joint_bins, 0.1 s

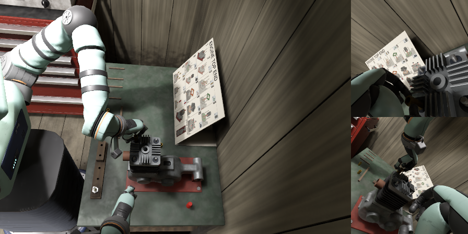R joints 70 80 -28 112 138 -79 5, 475 -185 1081, 7 20 -98, 36 91 21, 14, tips 14 20 91, 14 58 92, 6 36 62. L joints 142 40 -104 106 128 -105 157, 485 38 1044, 3 2 -100, -80 -60 -4, 5, tips 15 -26 90, 15 -51 92, 6 -37 63. Torso joints 179. Base. Camera 512 -331 1797, 12 51 -85, 99 -2 13

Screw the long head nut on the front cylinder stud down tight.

129 128 128 128 128 128 129 44 128 128 128 128 128 128 128 128 128 140 111 107 109 161 126 142 11 128 129 129 128 128 128 128 128 128 127 128 128 128
